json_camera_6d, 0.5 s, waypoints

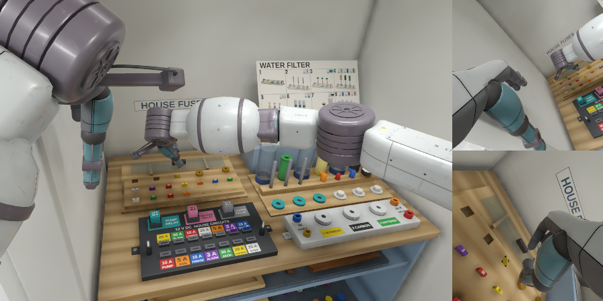R -163 31 1016, 33 65 68, -44 -54 72, 11, tips 24 36 134, 26 80 135, 9 54 93. L -207 -14 459, -26 72 65, 32 70 -64, 119, tips 22 14 152, 30 -130 154, 6 -130 154. Base. Camera 650, 7 -85 -52
{"right": {"position": [-0.163, 0.031, 1.016], "rotation": [-0.837, 0.536, -0.108, -0.437, -0.536, 0.722], "gripper": 0.011, "thumb": [0.024, 0.036, 0.134], "index": [0.026, 0.080, 0.135], "middle": [0.009, 0.054, 0.093]}, "left": {"position": [-0.207, -0.014, 0.459], "rotation": [0.912, -0.045, 0.408, 0.321, 0.697, -0.641], "gripper": 0.119, "thumb": [0.022, 0.014, 0.152], "index": [0.030, -0.130, 0.154], "middle": [0.006, -0.130, 0.154]}, "base": [0.000, 0.000, 0.000]}

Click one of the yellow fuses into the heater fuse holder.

{"right": {"position": [-0.162, 0.034, 1.013], "rotation": [-0.976, 0.220, 0.007, -0.122, -0.567, 0.815], "gripper": 0.010, "thumb": [0.024, 0.036, 0.134], "index": [0.026, 0.079, 0.135], "middle": [0.009, 0.054, 0.092]}, "left": {"position": [-0.207, -0.014, 0.459], "rotation": [0.912, -0.045, 0.408, 0.321, 0.697, -0.641], "gripper": 0.119, "thumb": [0.022, 0.014, 0.152], "index": [0.030, -0.130, 0.154], "middle": [0.006, -0.130, 0.154]}, "base": [0.000, 0.000, 0.000]}
